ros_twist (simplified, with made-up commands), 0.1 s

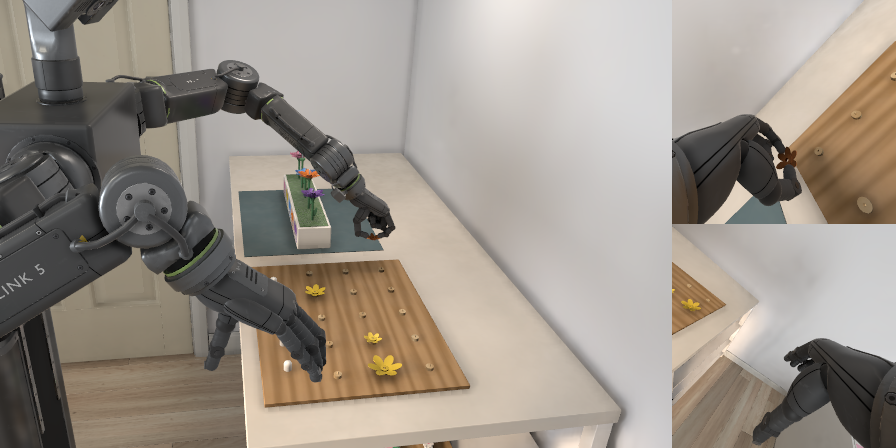R 360 -440 286, 0 0 -100, 100 0 0, 81, tips 13 -10 103, 18 89 104, 3 90 105, -11 90 102, -24 88 86. L 581 257 72, 0 0 -100, -100 -1 0, 11, tips 15 -23 90, 15 -54 92, 5 -37 55, -8 -35 50, -18 -34 45. Base. Camera 376 -924 661, 9 90 -42, 100 -8 4

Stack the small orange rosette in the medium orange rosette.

right_twist: {linear: {x: -0.003, y: 0.002, z: 0.002}, angular: {x: 0.00, y: 0.00, z: 0.00}}
right_gripper: {position: 0.081}
right_thumb: {thumb_x: 0.000, thumb_y: 0.000, thumb_z: 0.000}
right_index: {index_x: 0.000, index_y: 0.000, index_z: 0.000}
right_middle: {middle_x: 0.000, middle_y: 0.000, middle_z: 0.000}
right_ring: {ring_x: 0.000, ring_y: 0.000, ring_z: 0.000}
right_little: {little_x: 0.000, little_y: 0.000, little_z: 0.000}
left_twist: {linear: {x: -0.100, y: 0.144, z: 0.135}, angular: {x: -0.08, y: 0.02, z: 0.09}}
left_gripper: {position: 0.000}
left_thumb: {thumb_x: 0.000, thumb_y: 0.000, thumb_z: 0.000}
left_index: {index_x: 0.000, index_y: 0.000, index_z: 0.000}
left_middle: {middle_x: 0.000, middle_y: 0.000, middle_z: 0.000}
left_ring: {ring_x: 0.000, ring_y: 0.000, ring_z: 0.000}
left_little: {little_x: 0.000, little_y: 0.000, little_z: 0.000}
cmd_vel: {linear: {x: 0.000, y: 0.000}, angular: {z: 0.00}}
